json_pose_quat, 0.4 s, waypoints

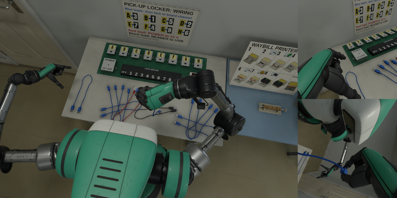R 301 -25 509, 43 73 -54, -86 50 0, 2, tips 16 36 124, 19 61 127, 6 45 63, -11 43 56, -22 42 51. L 424 431 215, 4 -50 -87, -99 9 -10, 72, tips 15 12 123, 15 -106 124, 6 -44 74, -10 -40 66, -21 -39 60. Base. Camera 98 -89 1061, 31 6 -95, 17 -98 0
{"right": {"position": [0.301, -0.025, 0.509], "rotation": [0.418, -0.436, 0.760, 0.239], "gripper": 0.002, "thumb": [0.016, 0.036, 0.124], "index": [0.019, 0.061, 0.127], "middle": [0.006, 0.045, 0.063], "ring": [-0.011, 0.043, 0.056], "little": [-0.022, 0.042, 0.051]}, "left": {"position": [0.424, 0.431, 0.215], "rotation": [0.155, 0.642, -0.722, 0.207], "gripper": 0.072, "thumb": [0.015, 0.012, 0.123], "index": [0.015, -0.106, 0.124], "middle": [0.006, -0.044, 0.074], "ring": [-0.010, -0.040, 0.066], "little": [-0.021, -0.039, 0.060]}, "base": [0.000, 0.000, 0.000]}

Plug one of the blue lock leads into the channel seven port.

{"right": {"position": [0.302, -0.026, 0.509], "rotation": [0.419, -0.436, 0.759, 0.241], "gripper": 0.000, "thumb": [0.020, 0.049, 0.120], "index": [0.018, 0.046, 0.122], "middle": [0.006, 0.045, 0.062], "ring": [-0.010, 0.043, 0.056], "little": [-0.021, 0.041, 0.051]}, "left": {"index": [0.016, -0.106, 0.124]}}
